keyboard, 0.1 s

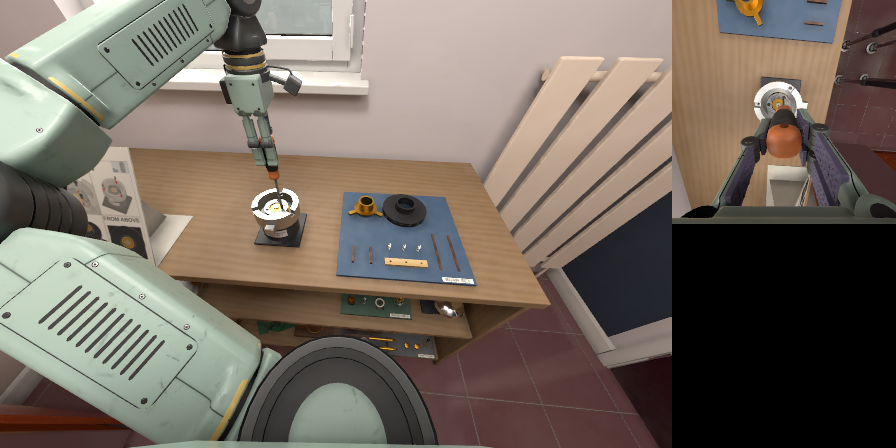R -145 250 430, -1 100 0, 0 0 -100, 31. Base. Camera 521, 0 74 67, 100 0 0

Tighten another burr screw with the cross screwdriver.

> d1 q13 x9
